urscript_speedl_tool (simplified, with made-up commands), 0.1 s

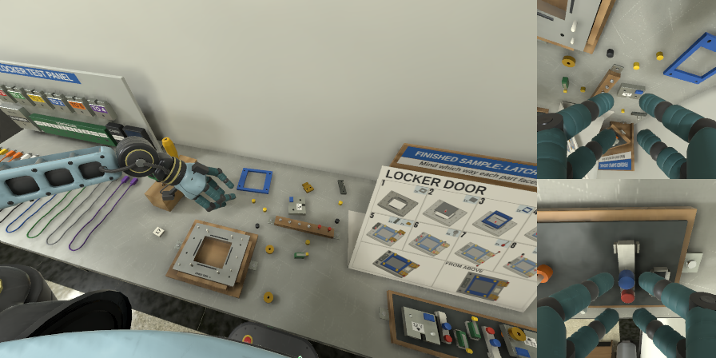R 686 567 -46, -5 98 -21, 97 0 -25, 20, tips 18 -18 131, 19 18 132, -19 13 131, -19 -15 131. L -114 454 321, 62 77 14, -23 0 97, 21, tips 19 18 131, 19 -19 131, -19 -18 131, -19 18 131. Base. Camera 615, 0 77 63, 100 0 0

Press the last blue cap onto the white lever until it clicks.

right: speedl(in_tool([0.000, 0.000, 0.000, 0.00, 0.00, 0.00]), a=5)
right: rq_move(213)
right: set_thumb([0.000, 0.000, 0.000])
right: set_index([0.000, 0.000, 0.000])
right: set_middle([0.000, 0.000, 0.000])
right: set_ring([0.000, 0.000, 0.000])
left: speedl(in_tool([0.000, 0.000, 0.000, 0.00, 0.00, 0.00]), a=5)
left: rq_move(208)
left: set_thumb([0.000, 0.000, 0.000])
left: set_index([0.000, 0.000, 0.000])
left: set_middle([0.000, 0.000, 0.000])
left: set_ring([0.000, 0.000, 0.000])
set_base([0.000, 0.000, 0.00])
